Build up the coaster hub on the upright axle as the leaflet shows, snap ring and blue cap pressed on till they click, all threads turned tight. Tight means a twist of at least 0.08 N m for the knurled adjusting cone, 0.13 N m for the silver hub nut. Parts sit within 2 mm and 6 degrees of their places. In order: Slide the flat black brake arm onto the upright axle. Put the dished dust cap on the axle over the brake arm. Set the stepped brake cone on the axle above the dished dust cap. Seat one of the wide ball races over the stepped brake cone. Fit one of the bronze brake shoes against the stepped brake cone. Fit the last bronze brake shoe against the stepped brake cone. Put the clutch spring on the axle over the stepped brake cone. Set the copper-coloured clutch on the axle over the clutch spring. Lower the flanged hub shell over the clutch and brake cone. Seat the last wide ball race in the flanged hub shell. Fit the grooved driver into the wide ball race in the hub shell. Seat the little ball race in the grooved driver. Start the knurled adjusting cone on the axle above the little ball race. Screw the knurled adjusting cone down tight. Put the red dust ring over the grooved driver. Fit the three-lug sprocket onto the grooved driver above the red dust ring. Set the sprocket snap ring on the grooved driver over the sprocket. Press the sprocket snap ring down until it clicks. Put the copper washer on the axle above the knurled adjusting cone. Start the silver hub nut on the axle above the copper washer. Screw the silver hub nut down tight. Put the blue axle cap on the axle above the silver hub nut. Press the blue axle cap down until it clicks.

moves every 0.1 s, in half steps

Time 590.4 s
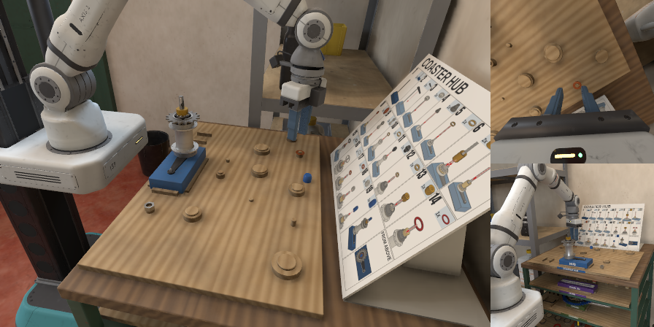C531 R535580410498600501566500575035e452482424

R518528505
R506520502500500500500
R501512498
hold
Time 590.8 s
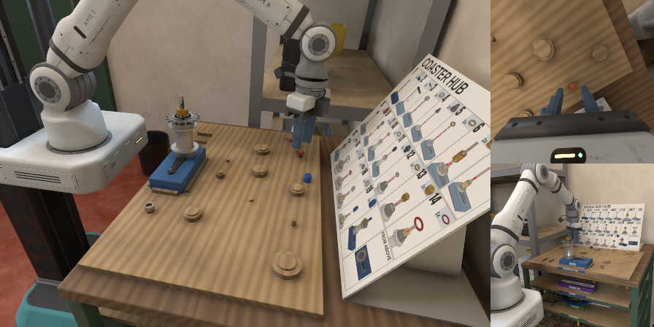C531 R537585411499600501565500576035e455485424

R500502500
hold
hold
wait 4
R497506500
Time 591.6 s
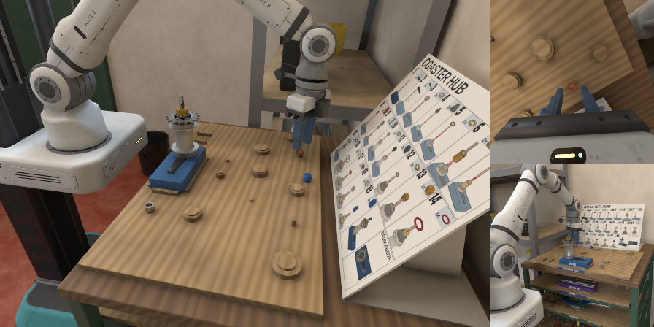C531 R538586411499600501566500575035e455485424

R497514500
R500520500
R500522500
R500516500
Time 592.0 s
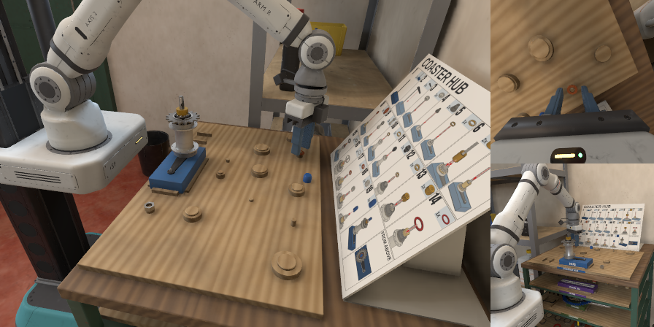C531 R537590411499600501566500575035e456486423

R500510500
R500506500
hold
hold
